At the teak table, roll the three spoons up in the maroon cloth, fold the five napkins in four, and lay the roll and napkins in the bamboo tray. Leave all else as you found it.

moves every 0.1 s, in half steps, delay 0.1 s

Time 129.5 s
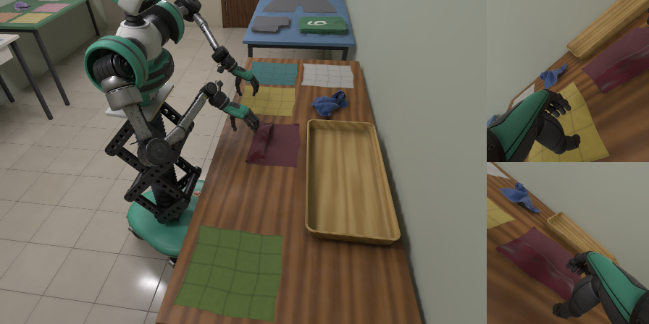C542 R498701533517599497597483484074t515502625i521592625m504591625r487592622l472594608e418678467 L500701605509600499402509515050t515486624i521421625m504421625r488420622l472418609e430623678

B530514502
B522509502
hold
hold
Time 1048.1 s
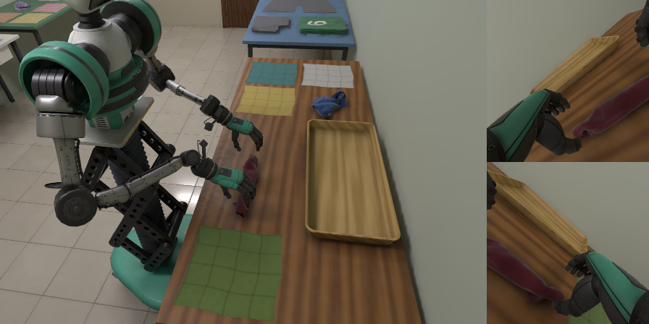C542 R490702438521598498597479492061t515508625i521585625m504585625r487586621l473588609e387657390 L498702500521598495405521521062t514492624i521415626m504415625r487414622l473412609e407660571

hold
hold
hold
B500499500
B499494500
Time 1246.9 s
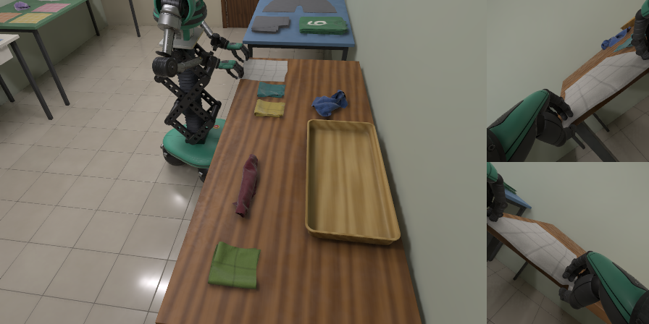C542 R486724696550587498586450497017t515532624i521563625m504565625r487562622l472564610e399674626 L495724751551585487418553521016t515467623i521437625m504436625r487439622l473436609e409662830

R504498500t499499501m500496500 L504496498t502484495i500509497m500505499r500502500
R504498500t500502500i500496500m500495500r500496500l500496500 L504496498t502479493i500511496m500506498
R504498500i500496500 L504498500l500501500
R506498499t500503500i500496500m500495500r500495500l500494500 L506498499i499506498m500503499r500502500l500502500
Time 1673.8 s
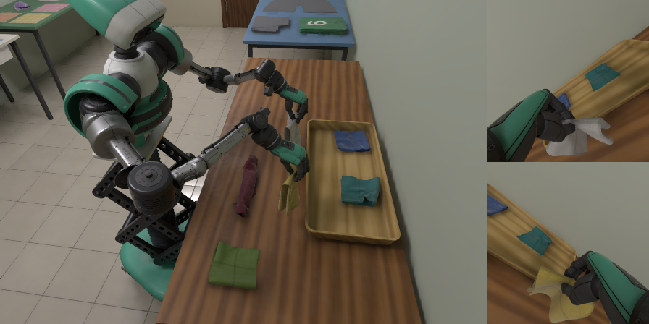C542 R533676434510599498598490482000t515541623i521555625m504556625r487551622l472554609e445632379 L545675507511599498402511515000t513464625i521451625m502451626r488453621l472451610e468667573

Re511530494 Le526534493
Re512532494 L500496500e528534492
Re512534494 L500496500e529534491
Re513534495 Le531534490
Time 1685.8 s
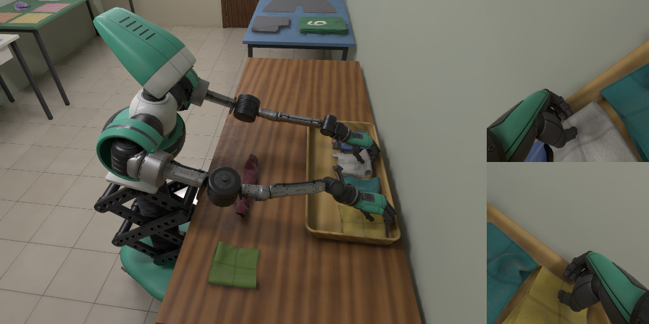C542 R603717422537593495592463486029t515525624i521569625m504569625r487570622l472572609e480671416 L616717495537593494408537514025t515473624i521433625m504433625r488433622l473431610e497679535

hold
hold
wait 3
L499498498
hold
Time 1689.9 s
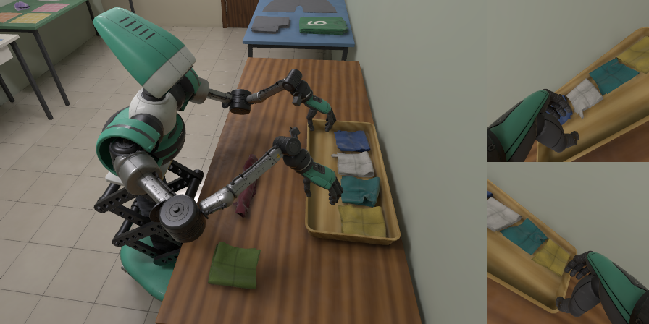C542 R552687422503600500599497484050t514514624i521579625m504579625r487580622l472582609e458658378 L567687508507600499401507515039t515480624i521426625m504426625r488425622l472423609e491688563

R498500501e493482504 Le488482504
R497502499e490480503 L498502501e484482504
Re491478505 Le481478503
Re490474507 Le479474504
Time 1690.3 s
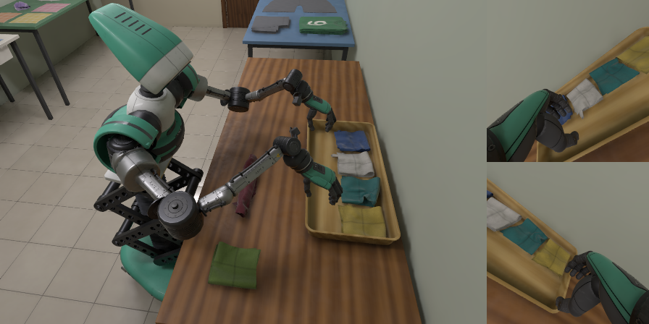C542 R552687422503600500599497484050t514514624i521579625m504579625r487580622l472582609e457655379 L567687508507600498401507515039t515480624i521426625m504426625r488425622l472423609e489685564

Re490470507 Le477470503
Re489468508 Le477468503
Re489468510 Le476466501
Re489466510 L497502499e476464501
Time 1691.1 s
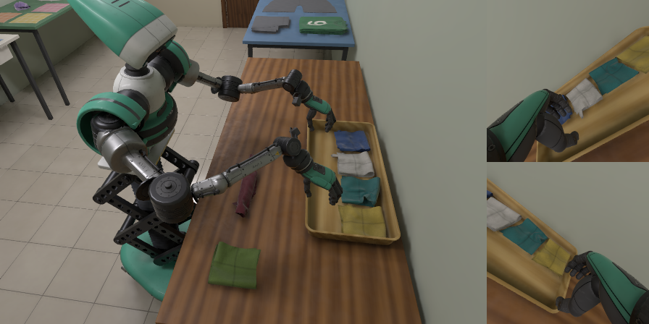C542 R552687422503600500599497484050t514514624i521579625m504579625r487580622l472582609e453642382 L567687508507600499401507515039t515480624i521426625m504426625r488425622l472423609e480672564

R500500500e492468511 L498500501e481464499
R500498500e495470512 Le483464498
Re495472512 Le485468497
Re496478509 L500500500e487474498
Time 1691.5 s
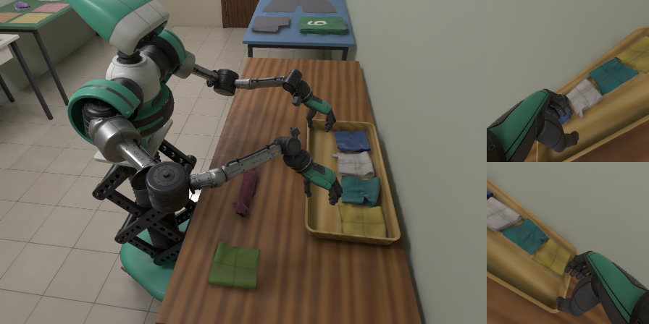C542 R552687422503600500599497484050t514514624i521579625m504579625r487580622l472582609e452636385 L567687508506600499401507515039t515480624i521426625m504426625r488425622l472423609e476664564

R500498500e497482506 Le492478497
Re498486505 L500498500e495482498
R500496500 L500496500e495488498
hold
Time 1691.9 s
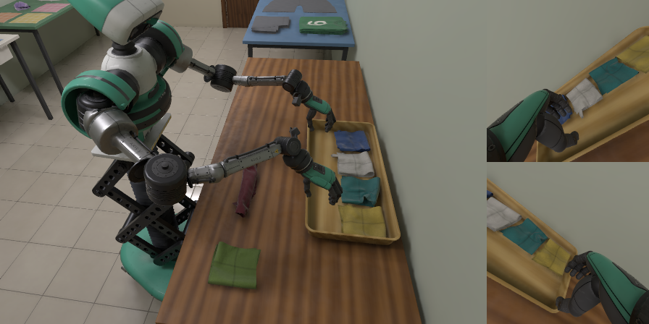C542 R552687422503600500599497484050t514514624i521579625m504579625r487580622l472582609e451632386 L567687508506600499401507515039t515480624i521426625m504426625r488425622l472423609e474660564

hold
hold
hold
hold
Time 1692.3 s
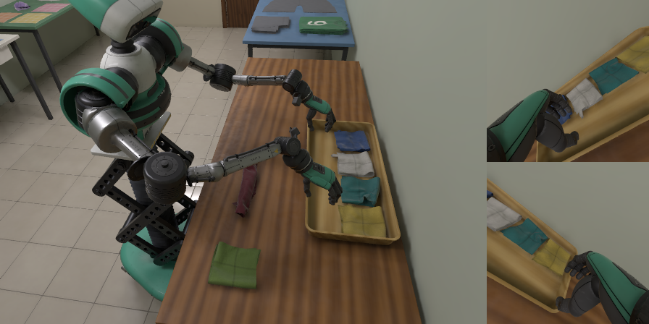C542 R552687422503600500599497484050t514514624i521579625m504579625r487580622l472582609e451631387 L567687508507600498401507515039t515480624i521426625m504426625r488425622l472423609e474659563

hold
B500499500
B498495500
B495489500
B491481500
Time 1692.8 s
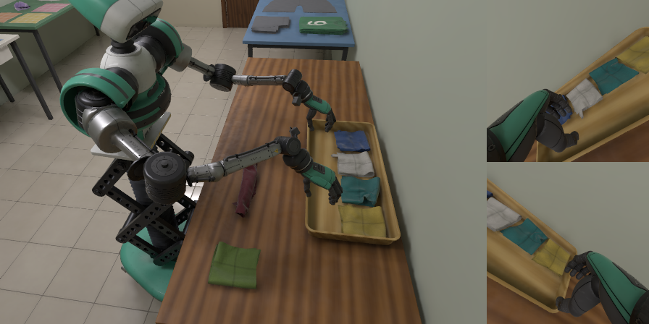C542 R552687421503600500599497484050t514514624i521579625m504579625r487580622l472582609e451631386 L567687508507600498401507515039t515480624i521426625m504426625r488425622l472423609e473659563

B487473500
B484465500
B481460500
B479455501
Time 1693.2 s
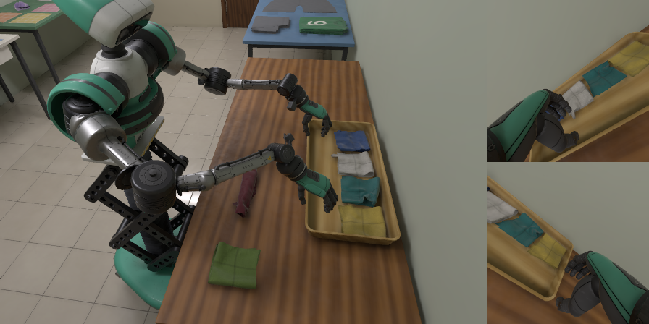C542 R546687412503600500599497484050t514514624i521579625m504579625r487580622l472582609e444631377 L561687499507600498401507515039t515480624i521426625m504426625r488425622l472423609e467659554

B477452501
B476450500
B476450500
B477451500
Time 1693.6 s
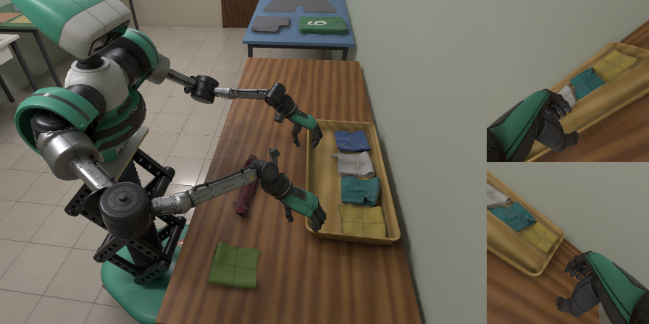C542 R534687395503600500599497484050t514514624i521579625m504579625r487580622l472582609e433631360 L549687482507600498401507515039t515480624i521426625m504426625r488425622l472423609e455659537

B479454501
B480459500
B483464500
B486471500
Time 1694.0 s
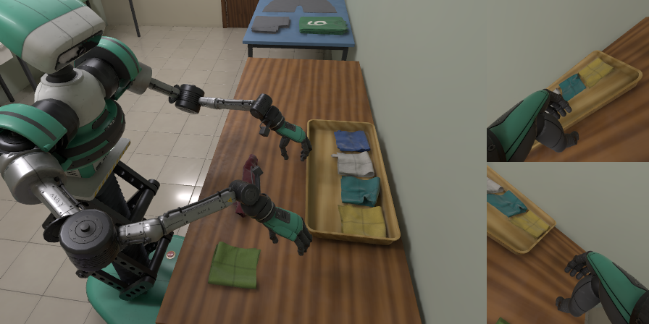C542 R522687378503600500599497484050t514514624i521579625m504579625r487580622l472582609e421631343 L537686465507600499401507515039t515480624i521426625m504426625r488425622l472423609e444659520

B490478500
B493486500
hold
hold
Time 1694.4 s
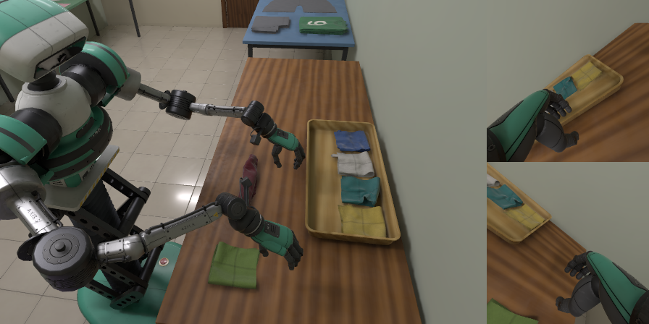C542 R516686369503600500599497484050t514514624i521579625m504579625r487580622l472582609e415631334 L531686456507600499401507515039t515480624i521426625m504426625r488425622l472423609e438659511

hold
hold
hold
hold
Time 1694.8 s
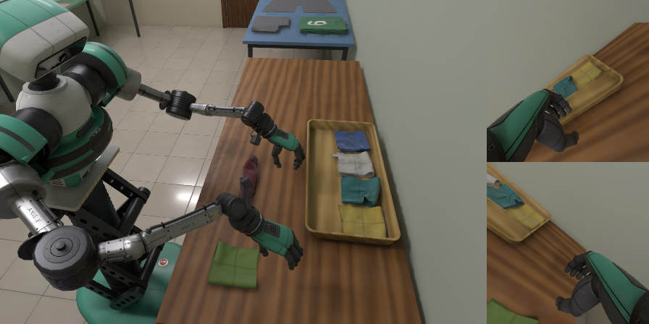C542 R516687370503600500599497484050t514514624i521579625m504579625r487580622l472582609e415631334 L531687456507600498401507515039t515480624i521426625m504426625r488425622l472423609e437659511

hold
hold
R498500501500498500500
R496502500500496500500m500501500r500501500l500501500
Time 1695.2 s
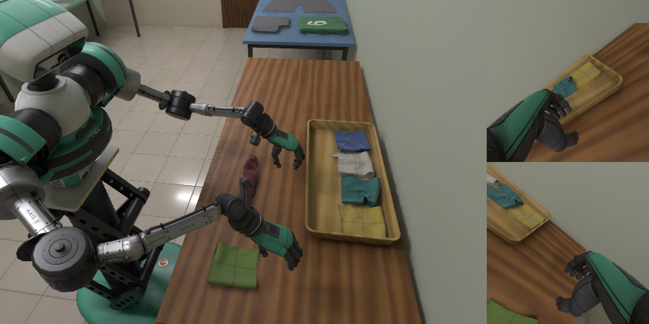C542 R516686370503600500599497484050t514514624i521579625m504579625r487580622l472582609e415631334 L531686456507600499401507515039t515480624i521426625m504426625r488425622l472423609e437659511

R493502499500492500500
R490504498500488500500i500501500
R487506498499484503500
R484508499499480503500t501499500
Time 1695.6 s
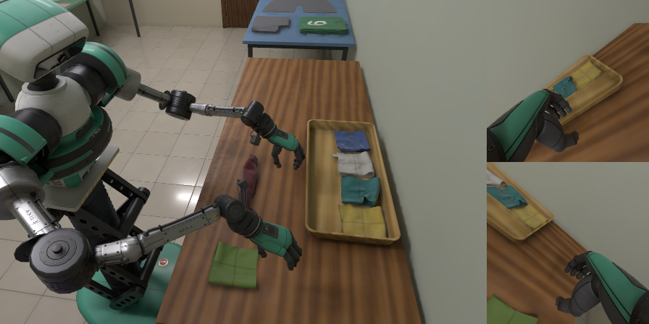C542 R515687370503600500599497489051t514514624i521579625m504580625r487581622l472582610e414631333 L531686456507600498401507515039t515480624i521426625m504426625r488425622l472423609e437659511

R481508499499476503500
R479510499501472502500i500501500m500501500r500501500l501501500
R478512498501470502500
R475514500499468503500t500499500
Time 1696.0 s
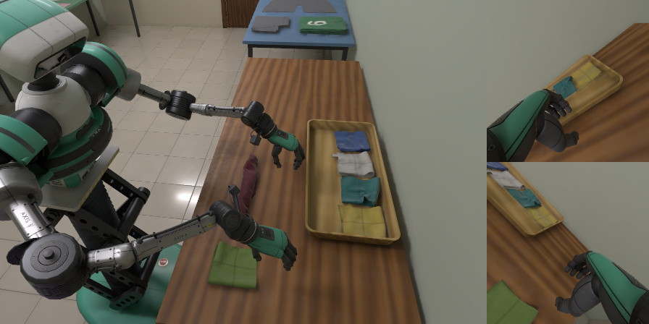C542 R511689369501600500600499506052t515513624i521580625m504580625r487581622l472583609e411632330 L531686456507600498401507515039t515480624i521426625m504426625r488425622l472423609e437659511

R473514496499466503500
R471516497499464503500r500501500
R471516497500462504500
R470518500500460504500i500501500m500501500l500501500
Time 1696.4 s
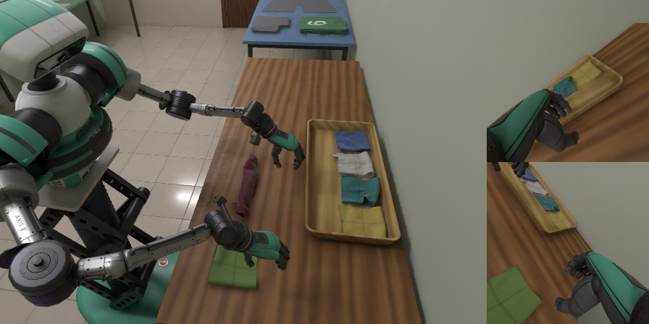C542 R506692369500600499596500529053t515513624i521581625m504581625r487581622l473584609e407632328 L531686456507600498401507515039t515480624i521426625m504426625r488425622l472423609e437659511

R470518498500460504500
R469520496499460503500t500499500
R470520498499458503500
R470522498500458504500i500501500m500501500r500501500
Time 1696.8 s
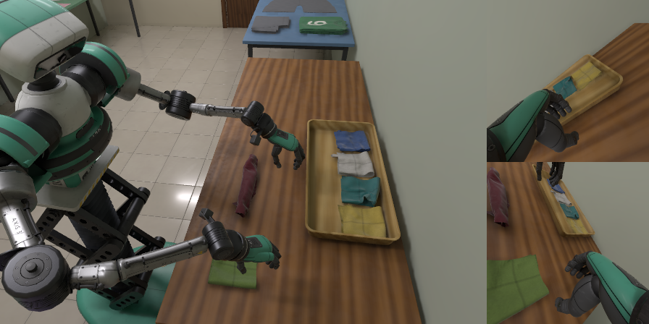C542 R500696369498600499584503554054t515512624i521581625m504582625r487582622l473585609e404634326 L531686456507600498401507515039t515480624i521426625m504426625r488425622l472423609e437659511

R470520498500460504500e498504501
R470520498500460504500t500499500l500501500
R470520498499460503500
R470522500499462503500r500501500
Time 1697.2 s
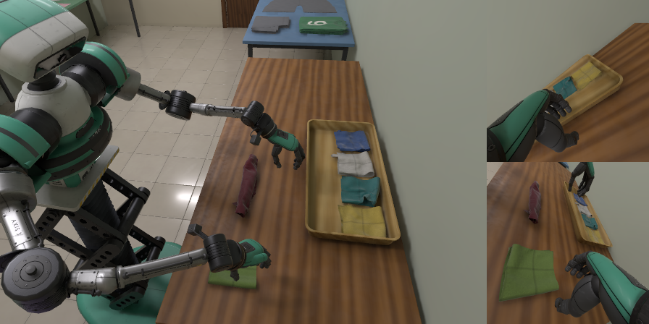C542 R494700368496600498565504576056t515512624i522582625m504583625r487583622l473585609e404635326 L531686456507600498401507515039t515480624i521426625m504426625r488425622l472423609e437659511

R472522499499464503500
R474522498500466504500t500499500i499501500m500501500
R477520499500468504500
R477520499499472503500l500501500
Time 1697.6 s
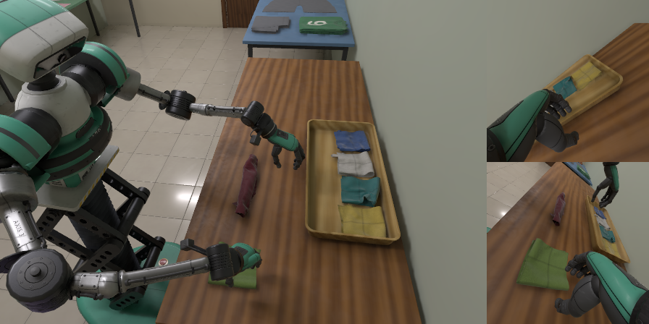C542 R488704368495600496544505590056t515511624i521582625m504583625r487584622l473586609e404638327 L531686456507600498401507515039t515480624i521426625m504426625r488425622l472423609e437659511

R479520499499474503500i500501500
R481522499499478503500t500499500m500501500r500501500
R487520500499482503500
R488518499498486501500
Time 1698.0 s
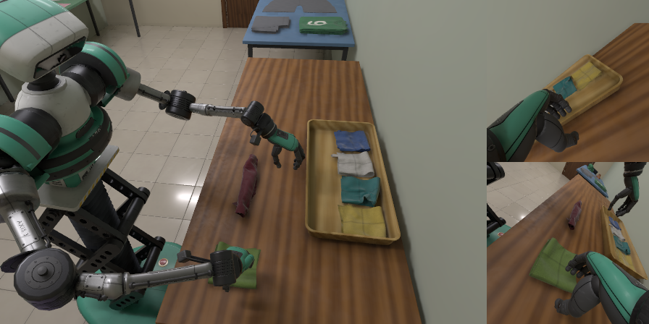C542 R484709367494600495526506596058t515510624i521584625m504583625r487584622l473587609e405640329 L531686456507600498401507515039t515480624i521426625m504426625r488425622l472423609e437659511

R491516500498488501500
R494518501
R498518501
R499518498500500500500
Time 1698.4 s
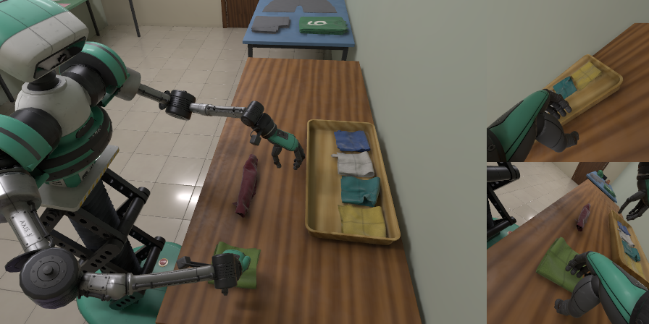C542 R482712367494600494518507598059t515510624i521584625m504584625r487584622l473587609e406641330 L531686456507600498401507515039t515480624i521426625m504426625r488425622l472423609e437659511

R499518498
R500520500
R500520500
R500520500
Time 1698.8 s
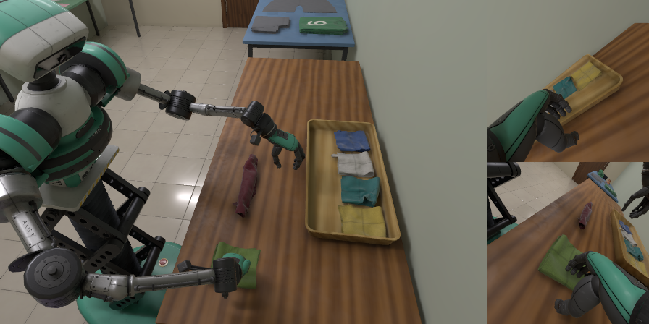C542 R482716367494600494518507598059t515510624i521584625m504584625r487584622l473587609e406643332 L531686456507600498401507515039t515480624i521426625m504426625r488425622l472423609e437659511

R498518501e505502504
R500516500e506500503
R500510500
R500508500
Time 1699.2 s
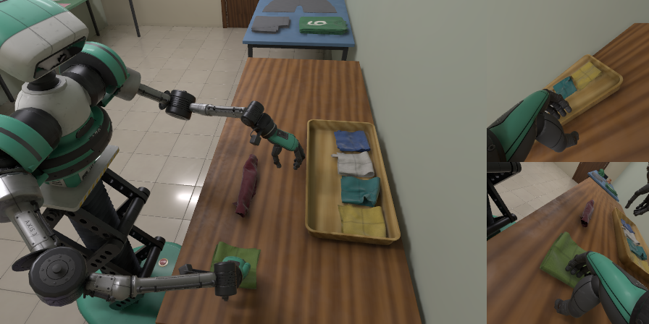C542 R482720367494600494518507598059t515510624i521584625m504584625r487584622l473587609e407644333 L531686456507600498401507515039t515480624i521426625m504426625r488425622l472423609e437659511

hold
hold
hold
R496504500m500501500
R493504499498504501500
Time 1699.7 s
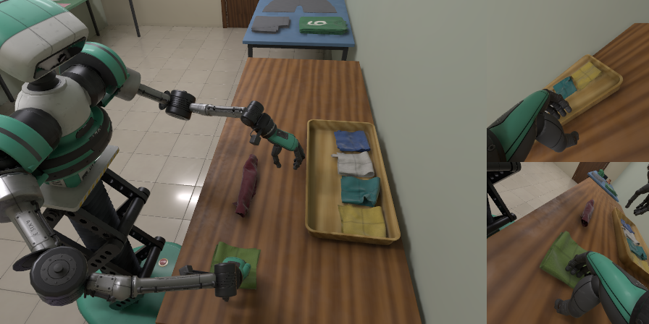C542 R482721367494600494518507598059t515510624i521584625m504584625r487584622l473587609e407644333 L531686456507600498401507515039t515480624i521426625m504426625r488425622l472423609e437659511

R488504499498510501500m500502500
R484502499500514500500m500502501
R478502500501518502500i500501500
R476504501501520502500
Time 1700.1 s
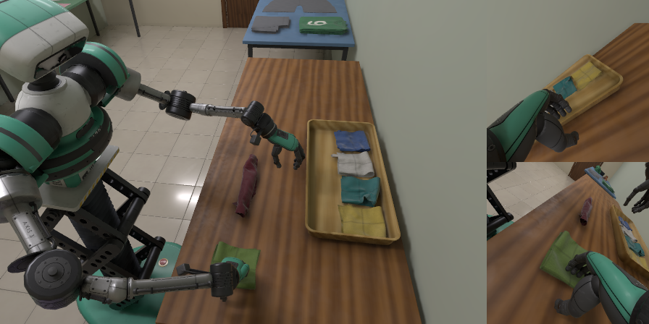C542 R481721367494600494524507597059t515510624i521584625m504584625r487584622l473587609e405644331 L531686456507600498401507515039t515480624i521426625m504426625r488425622l472423609e437659511

R472504503500522500500
R470504502498524501500
R469504501499524503500
R471504501501524502500
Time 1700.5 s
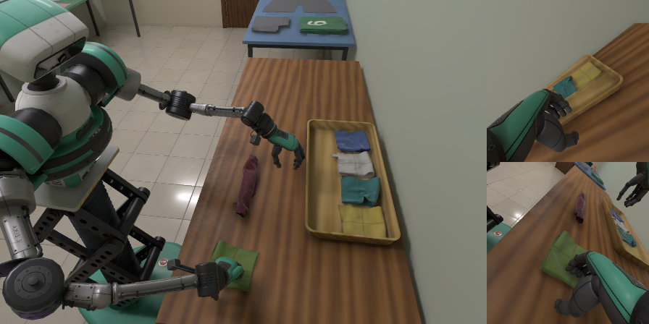C542 R476721368493600496538507592060t515510624i521584625m504585625r487584622l473587609e398643325 L531686456507600498401507515039t515480624i521426625m504426625r488425622l472423609e437659511

R473504500500524500500m501500501
R474504502498522501500m501499501
R474504502499522503500
R474504502501522502500
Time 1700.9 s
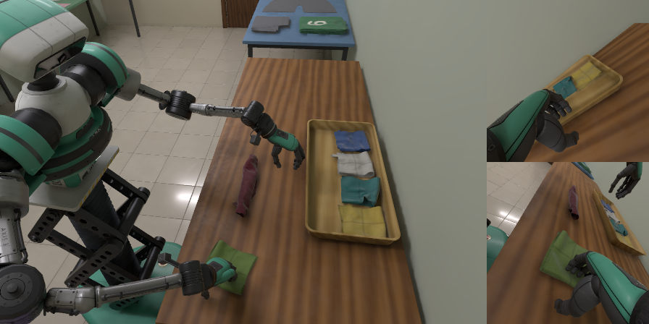C542 R471721368493600497553506585060t515510624i521584625m504586625r487584622l473587609e392641321 L531686456507600498401507515039t515480624i521426625m504426625r488425622l472423609e437659511

R475506504501522502500
R473504505499524503500
R472504508499524503500
R472504508501524502500m500499500
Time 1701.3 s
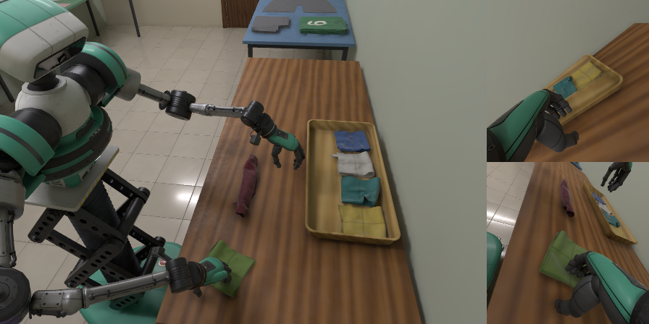C542 R467721369492600498565506576060t515510624i521584625m504585626r487584622l473587609e387639319 L531686456507600498401507515039t515480624i521426625m504426625r488425622l472423609e437659511

R474504507501524502500
R476504506499522503500
R480504506498518501500
R482504505498516501500e490490494
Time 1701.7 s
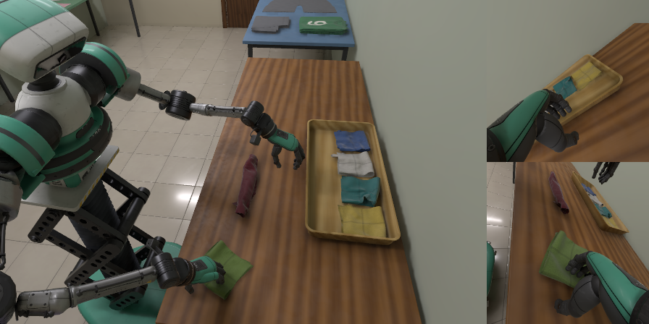C542 R462721371492600500576506564060t515510624i521584625m504584625r487584622l473587609e382637317 L531686456507600498401507515039t515480624i521426625m504426625r488425622l472423609e437659511

R486504503501512502500
R490504503501508502500
R494504501
R496504500499502503500
